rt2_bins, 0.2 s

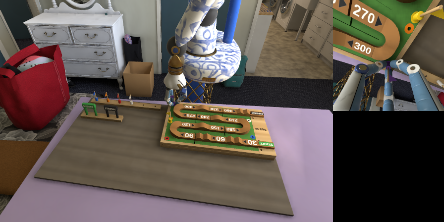R 316 -114 55, 0 -2 -100, -13 -99 2, 11, tips 0 -13 147, 11 6 147, -12 7 147. Base. Camera 1018 -97 594, -76 -5 -65, -7 100 0

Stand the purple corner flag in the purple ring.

0 128 128 132 128 128 128 227 128 125 128 130 129 128 126 129 128 128 128 128
